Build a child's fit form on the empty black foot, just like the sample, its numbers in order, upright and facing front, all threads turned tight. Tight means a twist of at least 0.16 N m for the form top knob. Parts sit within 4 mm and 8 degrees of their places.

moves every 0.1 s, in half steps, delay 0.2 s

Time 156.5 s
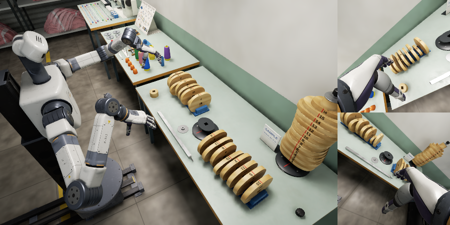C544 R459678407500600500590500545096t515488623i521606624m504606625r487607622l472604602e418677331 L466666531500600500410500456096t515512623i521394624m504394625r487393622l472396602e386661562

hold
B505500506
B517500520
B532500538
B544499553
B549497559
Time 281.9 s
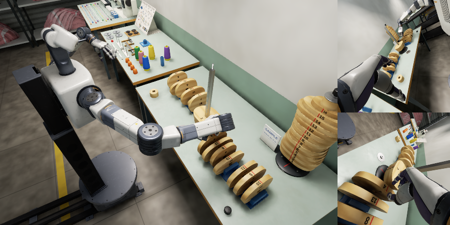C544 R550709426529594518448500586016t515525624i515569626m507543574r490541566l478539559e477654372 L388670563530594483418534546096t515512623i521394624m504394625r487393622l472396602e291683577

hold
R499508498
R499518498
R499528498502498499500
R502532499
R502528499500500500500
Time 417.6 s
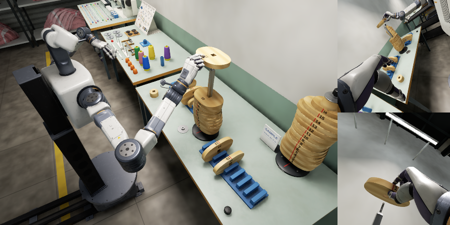C544 R534623460577501563500400500008t516531624i515562625m506545562r490543556l478541551e460657356 L388670563530594483418534546096t515512623i521394624m504394625r487393622l472396602e292684577

hold
Rt501521493
hold
hold
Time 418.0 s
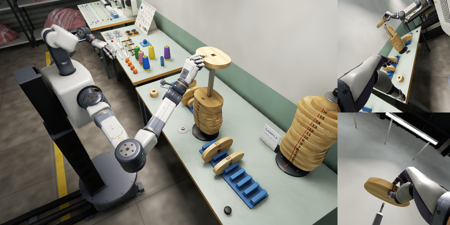C544 R534623460577501563500400500008t516531624i515562625m506545562r490543556l478541551e460657356 L388670563530594483418534546096t515512623i521394624m504394625r487393622l472396602e292684577

hold
hold
R500498500
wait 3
R499508498500500497500
R500520497501502494500
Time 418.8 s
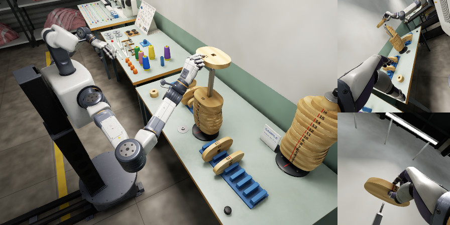C544 R534623460577501563500400500008t516531624i515562625m506545562r490543556l478541551e460657356 L388670563530594483418534546096t515512623i521394624m504394625r487393622l472396602e292684577

R502530499
R500534500500500497500
R500536500
R500534500
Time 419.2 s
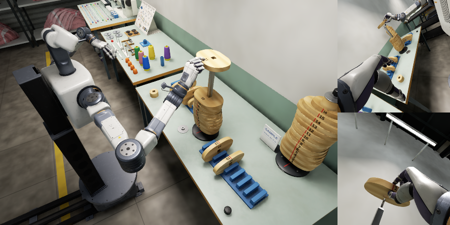C544 R534629459578498563498400500008t516531624i515562625m506545562r490543556l478541551e459657356 L388670563530594483418534546096t515512623i521394624m504394625r487393622l472396602e292684577

R500534500
R500532500
R500530500
R500524500
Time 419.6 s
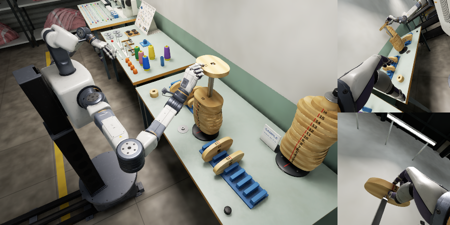C544 R534636459578498563498400500008t516531624i515562625m506545562r490543556l478541551e460657356 L388670563530594483418534546096t515512623i521394624m504394625r487393622l472396602e292684577

hold
R500502500
hold
hold
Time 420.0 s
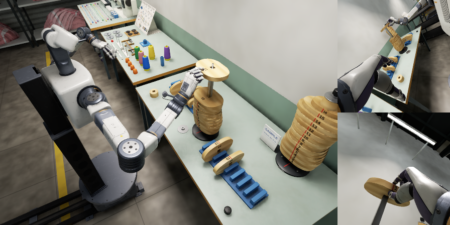C544 R534639459578498563498400500008t515531624i515562625m506545562r490543556l478541551e460657356 L388670563530594483418534546096t515512623i521394624m504394625r487393622l472396602e292684577

hold
R497510500
R497524500
R500542500
R500556500
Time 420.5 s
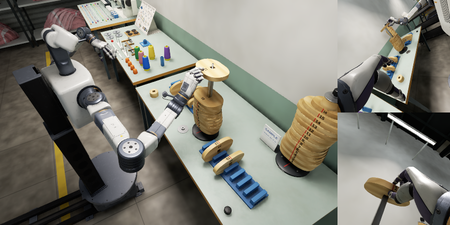C544 R534641459578498563498400500008t515531624i515562625m506545562r490543556l478541551e460657357 L388670563530594483418534546096t515512623i521394624m504394625r487393622l472396602e292684577

R499576498
R497586500
R498582501
R498574501
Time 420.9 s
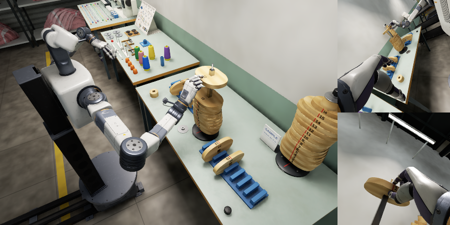C544 R534655459578498563498400500008t515531624i515562625m506545562r490543556l478541551e463657359 L388670563530594483418534546096t515512623i521394624m504394625r487393622l472396602e292684577

R497560500
R497546500
R499534498500502500500
R500524500
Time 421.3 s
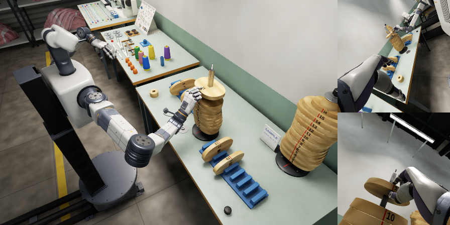C544 R533670459578498563498400500008t515531624i515562625m506545562r490543556l478541551e468658363 L388670563530594483418534546096t515512623i521394624m504394625r487393622l472396602e292684577

hold
hold
hold
hold
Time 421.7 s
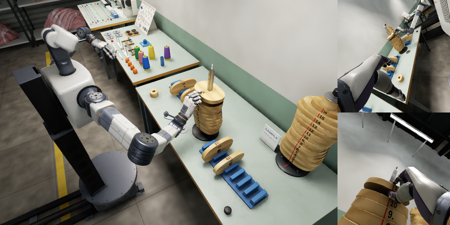C544 R533674459578498562498400500007t515532624i515563625m506545562r490543556l478541551e469658364 L387670563530594483418534546096t515512623i521394624m504394625r487393622l472396602e292684577

R499502498t500510497i502489497
Rt500499500i500499500
Rt500498500i500502500
R500502500t500495500i500503500
Ri500503500
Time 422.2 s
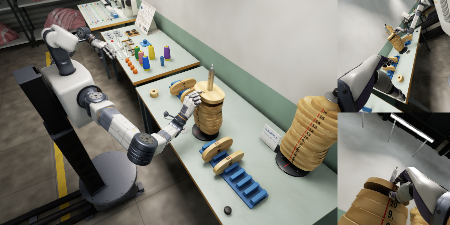C544 R533674459578498562498400500009t515531624i515565626m506545562r490543556l478541551e469658364 L387670563530594483418534546096t515512623i521394624m504394625r487393622l472396602e292684577

hold
Rt500495500
Rt500495500
Rt500494500
